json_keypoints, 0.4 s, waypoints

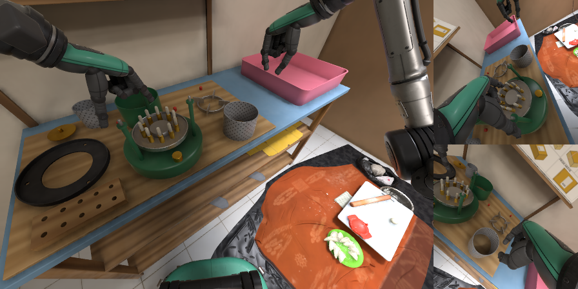R 559 -201 276, 0 0 -100, 77 64 0, 9, tips 15 30 124, 15 64 126, 7 44 74, -10 40 66, -22 39 59. L 451 156 239, -1 -1 -100, -75 67 0, 71, tips 15 12 123, 15 -105 124, 6 -44 74, -10 -40 66, -21 -39 59. Base. Head -6 40. Camera 149 -6 447, 65 -8 -75, -10 -100 2
{"right": {"points": [559.6, -201.1, 396.4, 547.8, -209.9, 276.4, 570.5, -191.1, 276.4], "thumb": [14.8, 29.7, 124.2], "index": [14.9, 64.5, 125.8], "middle": [6.5, 43.8, 74.4], "ring": [-9.8, 40.1, 66.1], "little": [-21.6, 38.7, 59.5]}, "left": {"points": [451.9, 157.6, 359.0, 417.0, 186.9, 238.9, 485.1, 126.0, 239.0], "thumb": [14.8, 11.8, 123.1], "index": [14.7, -105.2, 123.8], "middle": [6.1, -44.0, 73.9], "ring": [-9.6, -40.4, 65.6], "little": [-21.3, -39.3, 59.4]}, "base": [0.0, 0.0, 0.000], "head": [-0.099, 0.698]}

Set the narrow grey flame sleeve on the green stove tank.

{"right": {"points": [559.5, -201.0, 396.4, 547.8, -209.9, 276.4, 570.3, -191.3, 276.4], "thumb": [14.8, 29.5, 124.2], "index": [14.8, 63.8, 125.7], "middle": [6.4, 43.4, 74.2], "ring": [-9.9, 40.1, 65.8], "little": [-21.4, 38.6, 59.5]}, "left": {"points": [474.5, 285.0, 283.1, 429.7, 297.4, 163.4, 517.5, 271.8, 162.8], "thumb": [14.8, 11.8, 123.5], "index": [14.8, -105.6, 123.8], "middle": [6.1, -44.4, 73.3], "ring": [-9.7, -40.1, 65.4], "little": [-21.1, -39.3, 59.4]}, "base": [0.0, 0.1, -0.001], "head": [-0.101, 0.697]}
